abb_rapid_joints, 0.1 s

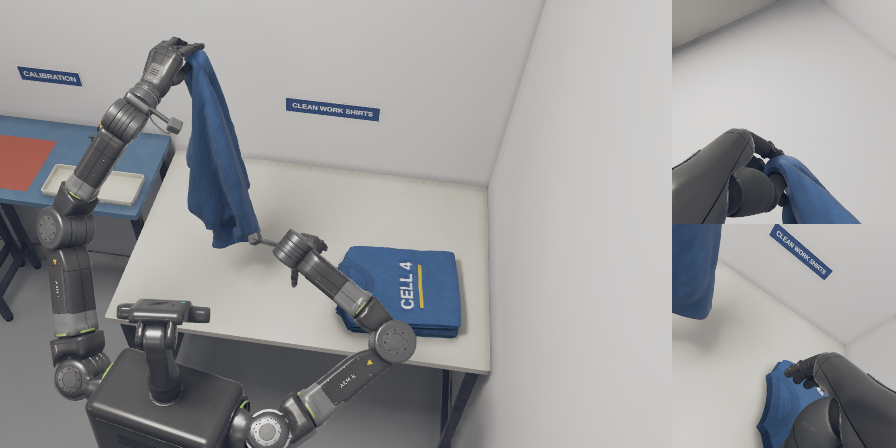R joints 111 38 -73 108 -106 98 -114, 500 -131 1080, 0 0 -100, 100 0 0, 96, tips 15 -12 123, 21 106 124, 4 106 125, -13 107 122, -28 104 102. L joints 141 24 -68 56 57 -54 31, 601 156 1562, 88 -15 -44, -44 7 -90, 0, tips 21 -65 114, 21 -85 129, 4 -42 122, -12 -69 122, -28 -72 109. Torso joints 217. Base. Camera -467 -479 2444, 63 17 -76, 31 -95 4
T_ROB_R: MoveAbsJ [111.3,38.5,-73.3,108.0,-105.8,97.5,-114.1], vmax, fine, tool0;
T_ROB_R: g_MoveTo 96.0;
T_ROB_R: Set_thumb [14.9,-12.0,123.1];
T_ROB_R: Set_index [21.1,105.6,124.2];
T_ROB_R: Set_middle [3.9,106.3,125.3];
T_ROB_R: Set_ring [-12.6,106.7,121.6];
T_ROB_R: Set_little [-28.2,104.3,102.2];
T_ROB_L: MoveAbsJ [140.7,23.5,-68.0,56.2,56.7,-54.2,31.3], vmax, fine, tool0;
T_ROB_L: g_MoveTo 0.0;
T_ROB_L: Set_thumb [20.6,-64.9,114.3];
T_ROB_L: Set_index [20.6,-85.3,128.6];
T_ROB_L: Set_middle [4.2,-42.1,122.4];
T_ROB_L: Set_ring [-12.2,-69.2,121.9];
T_ROB_L: Set_little [-28.0,-71.6,109.3];
Set_torso [217.2];
Set_base [0.0,0.0,0.0];

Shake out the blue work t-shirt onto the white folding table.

T_ROB_L: MoveAbsJ [143.5,17.6,-65.8,44.0,57.4,-48.5,24.8], vmax, fine, tool0;
T_ROB_L: Set_thumb [19.0,-69.7,110.8];
T_ROB_L: Set_index [20.5,-84.4,128.8];
T_ROB_L: Set_middle [4.6,-38.1,120.4];
T_ROB_L: Set_little [-27.9,-71.6,109.3];
